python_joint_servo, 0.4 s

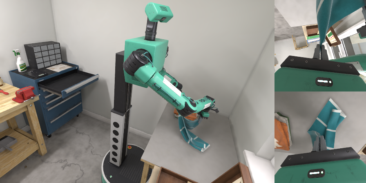R joints 56 -10 -86 56 59 -81 -134, 540 166 990, -5 -1 -100, 36 -93 -1, 3. L joints -14 47 -29 131 58 -36 -62, 354 109 1103, 35 -79 -50, 90 14 41, 5. Torso joints 937. Base. Camera 384 -972 1740, -32 82 -47, 91 41 10
right.servo_j([0.975, -0.168, -1.501, 0.980, 1.028, -1.410, -2.334])
right.gripper.move(0.003)
left.servo_j([-0.244, 0.823, -0.515, 2.291, 1.017, -0.625, -1.075])
left.gripper.move(0.005)
torso.move(0.937)
base.move(0.000, 0.000, 0.000)

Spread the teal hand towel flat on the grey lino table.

right.servo_j([0.976, -0.120, -1.485, 1.056, 1.019, -1.412, -2.269])
right.gripper.move(0.000)
left.servo_j([-0.227, 0.831, -0.521, 2.293, 1.024, -0.630, -1.091])
left.gripper.move(0.000)
